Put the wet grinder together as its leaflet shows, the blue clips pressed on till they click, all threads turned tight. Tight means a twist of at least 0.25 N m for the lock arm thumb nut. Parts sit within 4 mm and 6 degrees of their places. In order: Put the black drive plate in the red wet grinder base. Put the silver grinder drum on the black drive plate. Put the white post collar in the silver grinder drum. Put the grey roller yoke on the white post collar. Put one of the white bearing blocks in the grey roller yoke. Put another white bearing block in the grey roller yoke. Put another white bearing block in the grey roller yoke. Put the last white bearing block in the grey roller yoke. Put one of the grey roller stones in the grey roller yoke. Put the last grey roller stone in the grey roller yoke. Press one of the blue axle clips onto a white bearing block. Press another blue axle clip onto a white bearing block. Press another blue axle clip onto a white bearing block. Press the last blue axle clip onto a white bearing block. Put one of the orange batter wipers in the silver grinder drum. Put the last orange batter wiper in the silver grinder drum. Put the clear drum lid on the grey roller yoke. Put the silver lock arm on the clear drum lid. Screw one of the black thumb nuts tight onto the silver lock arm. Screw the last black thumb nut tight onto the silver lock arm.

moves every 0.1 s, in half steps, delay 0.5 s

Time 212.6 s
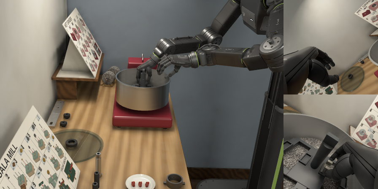C524 R508663645496597474400497505010t513523604i513554605m505537552r491536547l482535543e595620701 L526626581443582498582558502023t512478604i518443606m503443606r489442602l477441592e611582522

R503492501e490494509
R503492503
hold
hold
hold
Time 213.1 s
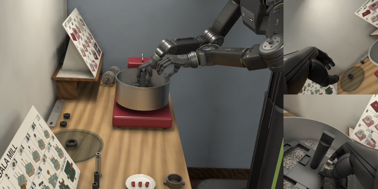C524 R508662645493595471400495505010t513523604i513554605m505537552r491536547l482535543e596620702 L526626581443582498582558502023t512478604i518443606m503443606r489442602l477441592e611582522

hold
R503498503495502506500
R503498503491504511500
R506498505489504512500
R506500505491504511500
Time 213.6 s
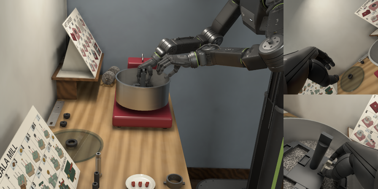C524 R508662646493595471400494505010t513523604i513554605m505537552r491536547l482535543e595619703 L526626581443582498582558502023t512478604i518443606m503443606r489442602l477441592e611582522

R503504503
R503508503
R506508505
R506504505500500500500
R503502503508500493500
R499504498518500484500
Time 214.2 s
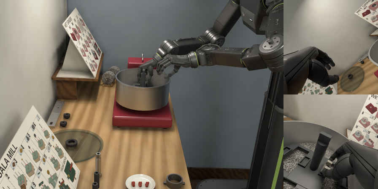C524 R509661646487593466401489508010t513523604i513554605m505537552r491536547l482535543e599621704 L526626581443582498582558502023t512478604i518443606m503443606r489442602l477441592e611582522

R494506494526500477500
R491508490528500476500
R501500502500500500500
hold
hold
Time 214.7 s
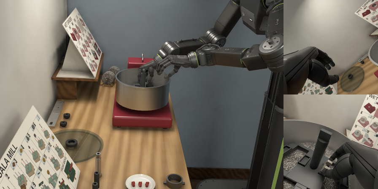C524 R509663646487594468401489508010t513523604i513554605m505537552r491536547l482535543e598621703 L526626581442582498582558502023t512478604i518443606m503443606r489442602l477441592e611582522

hold
hold
hold
R503500501
R503496501
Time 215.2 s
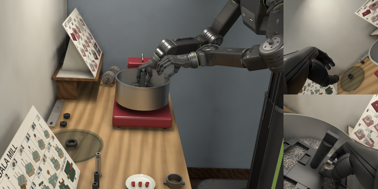C524 R508663645493596474400494507010t513522604i513553605m505537552r491536547l482535543e596620702 L526626581443582498582557502023t512478604i518443606m503443606r489442602l477441592e611582522

R503492503
hold
R501492502
hold
hold
